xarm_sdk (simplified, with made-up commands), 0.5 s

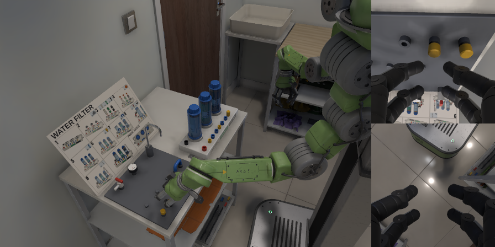R 188 -425 -4, -15 21 -97, 83 56 0, 38, tips 18 -27 147, 18 27 146, -18 27 147, -18 -27 147. L 534 330 73, 56 -11 -82, 18 98 -1, 24, tips 18 20 147, 18 -20 146, -18 -20 146, -18 20 146. Base. Camera 226 837 912, 29 -69 -66, -94 -34 -5
right.set_servo_cartesian([187.6, -425.3, -3.8, -179.8, -15.2, 124.3])
right.set_gripper_position(253)
right.move_thumb(18.3, -26.7, 146.8)
right.move_index(18.4, 26.9, 146.3)
right.move_middle(-18.4, 26.9, 146.7)
right.move_ring(-18.4, -26.7, 147.1)
left.set_servo_cartesian([533.8, 329.7, 73.1, -179.4, 35.0, 169.9])
left.set_gripper_position(160)
left.move_thumb(18.2, 19.9, 146.8)
left.move_index(18.4, -19.8, 146.3)
left.move_middle(-18.4, -19.8, 146.3)
left.move_ring(-18.4, 19.9, 146.5)
base.move(0.0, 0.0, 0.0)

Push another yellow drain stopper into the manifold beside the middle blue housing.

right.set_servo_cartesian([187.7, -425.1, -3.7, -179.8, -15.2, 124.3])
right.set_gripper_position(256)
right.move_index(18.4, 27.1, 146.7)
right.move_middle(-18.4, 26.8, 146.8)
right.move_ring(-18.4, -26.6, 147.2)
left.set_servo_cartesian([534.2, 330.6, 46.6, -180.0, 35.1, 170.1])
left.set_gripper_position(165)
left.move_thumb(18.2, 20.3, 146.6)
left.move_index(18.4, -20.3, 146.4)
left.move_middle(-18.4, -19.3, 146.3)
left.move_ring(-18.4, 20.7, 146.4)
base.move(0.1, 0.0, 0.0)
